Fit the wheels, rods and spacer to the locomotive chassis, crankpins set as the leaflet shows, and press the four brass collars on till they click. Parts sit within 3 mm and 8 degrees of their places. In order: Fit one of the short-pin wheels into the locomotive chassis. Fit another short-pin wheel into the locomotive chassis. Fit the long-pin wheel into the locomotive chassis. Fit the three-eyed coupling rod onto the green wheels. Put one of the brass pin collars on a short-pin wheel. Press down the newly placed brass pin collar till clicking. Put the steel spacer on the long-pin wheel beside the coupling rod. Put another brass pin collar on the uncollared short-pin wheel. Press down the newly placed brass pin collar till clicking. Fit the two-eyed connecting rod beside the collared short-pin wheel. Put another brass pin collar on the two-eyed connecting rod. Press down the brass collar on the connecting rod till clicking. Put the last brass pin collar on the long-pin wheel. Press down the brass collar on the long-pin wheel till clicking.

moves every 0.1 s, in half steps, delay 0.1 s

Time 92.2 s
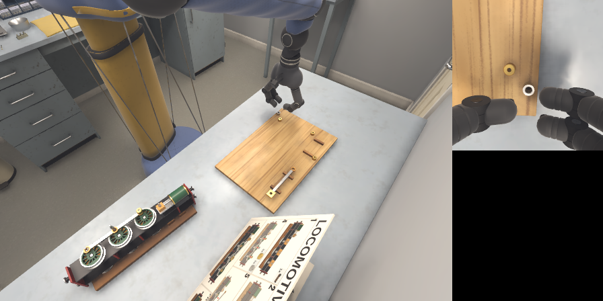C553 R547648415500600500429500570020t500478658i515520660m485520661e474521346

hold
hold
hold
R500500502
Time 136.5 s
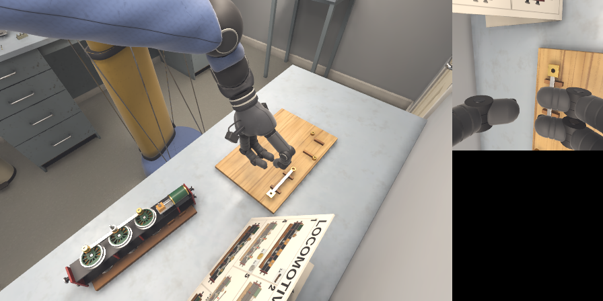C553 R529626333536588470437547562015t500480659i515518660m485518660e406506315

R535558512534500542500e626514534
R520556507526500533500
R510546506517500521500
R504534504511500514500e555514521
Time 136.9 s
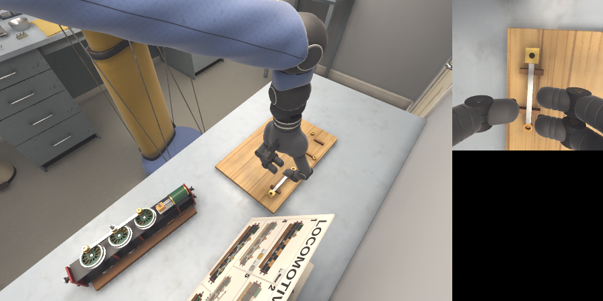C553 R536639336506600495429508570015t500480659i515518660m485518660e432509321

R500518504e537502514
hold
hold
R498498502
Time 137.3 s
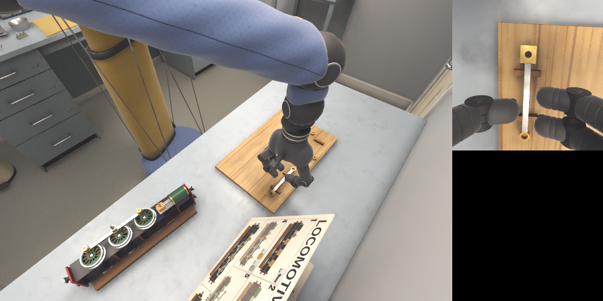C553 R537644336500600500428500570015t500480659i515518660m485518660e439510324

hold
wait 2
R498498502
hold
R498496502
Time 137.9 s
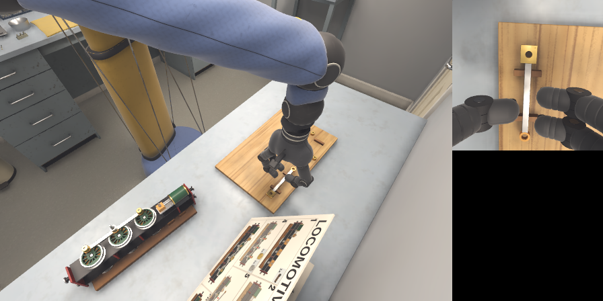C553 R537645336500600500428500570015t500480659i515518660m485518660e439510324

hold
hold
R502514504500498500500
R504530506500496500500
R502536506
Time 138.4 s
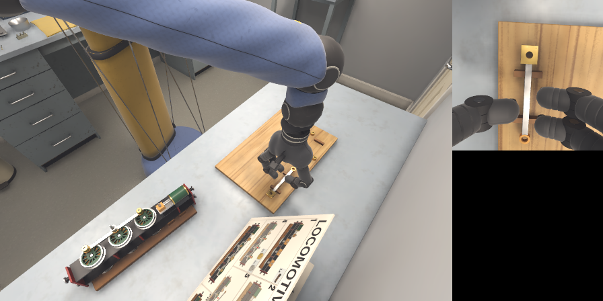C553 R537647336500600500428500569015t500480659i515518660m485518660e439510324

R500528502
R498522502500500500500
R498514502
hold
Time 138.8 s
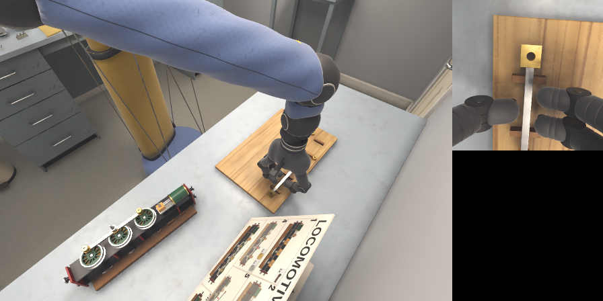C553 R537654336500600500427500568015t500480659i515518660m485518660e441514325

hold
R500496504t500504500i500495500m500496500
Rt500505500m500495500
Rt500505500i500495500m500495500
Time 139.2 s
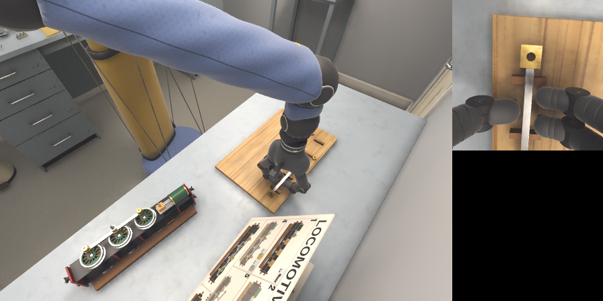C553 R537654336500600500427500568011t500482659i515516660m485516660e441515326

Rt500504500i500494500m500495500
Rt500504500i500495500m500495500
Rt500504500i500498500m500495500
Rt500501498i500498498m500499499
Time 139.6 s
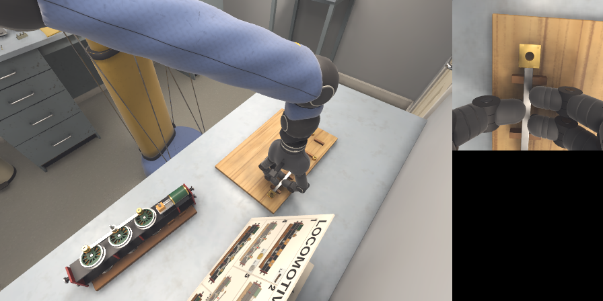C553 R537654336500600500427500568001t500487659i515510661m485511661e441515326

R498492502t500504496i500495497m500497497
R498484502t500507495i500493496m500494496
R500476504t500509494i500492496m500494496
R498474504m500493496
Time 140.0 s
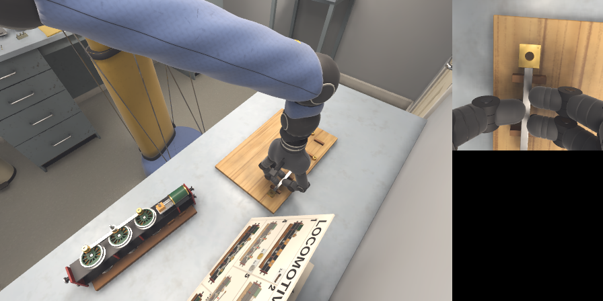C553 R537652336500600500427500568001t500487659i515510660m485510660e441514325

R498474502
R498476502
R498484502
R498492502
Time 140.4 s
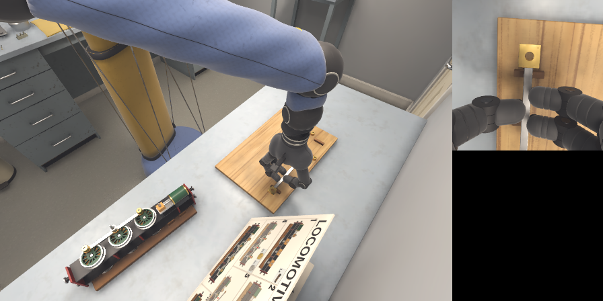C553 R537648336500600500427500568001t500487659i515510660m485510660e440512325

hold
hold
R492480502
R482464499
R468452492500502500500e471478485
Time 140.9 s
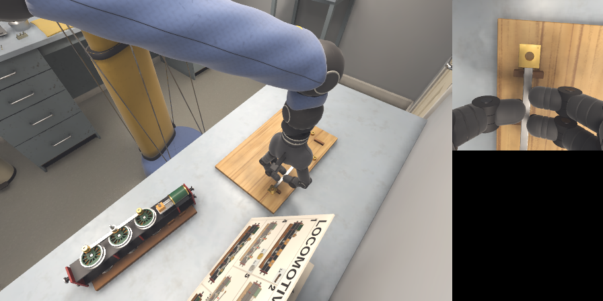C553 R537647336500600500427500568001t500487659i515510660m485510660e439511324

R453450488e459476482
R435452479500504500500e437478477
R421456474500508500500
R406468470500510502500
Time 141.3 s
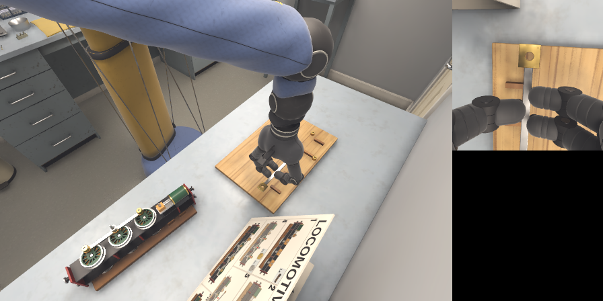C553 R527637333501600500428501570001t500487659i515510660m485510660e428505320

R403472471500510502500
R402476469500512500500
R402478469498512500500
R400478469498512500500
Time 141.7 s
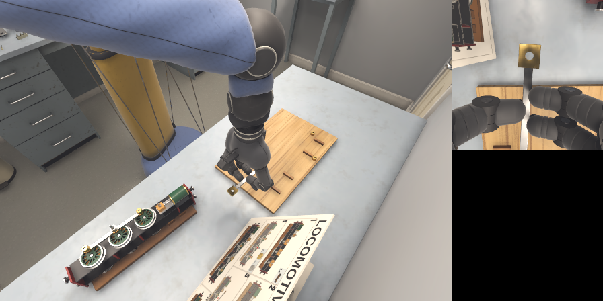C553 R507631326501600499434501575001t500487659i515510660m485510660e406504315

R400478469500514502500e404492493
R400478467500514502500
R400478469498512502500
R398480469498512502500
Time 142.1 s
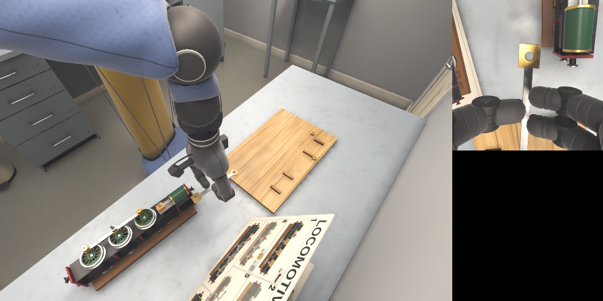C553 R486627318501600498442502581001t500487659i515510660m485510660e384502314

R400478469500512500500
R400478467500512500500
R402480467498510500500
R408488470498508502500
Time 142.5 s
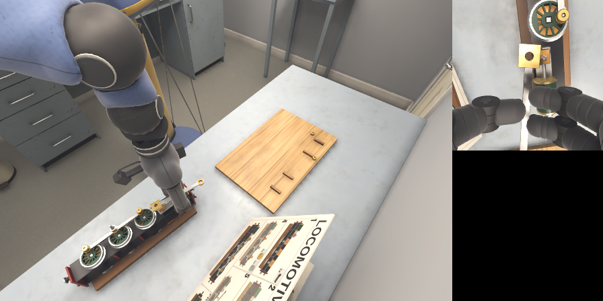C553 R464623311501600498449503586001t500487659i515510660m485510660e360504316

R415494474500508502500
R429504477
R443512483
R461518490
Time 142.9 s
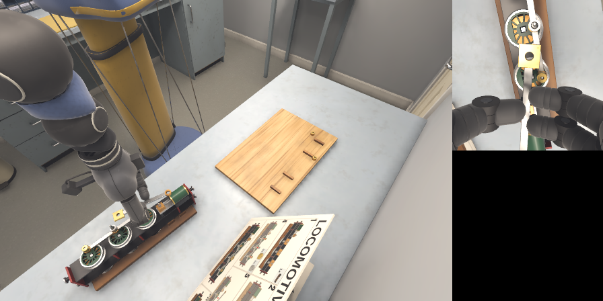C553 R447622304501600497454503589001t500487659i515510660m485510660e343506320

R476518495
R490510498498502500500
hold
R500496504
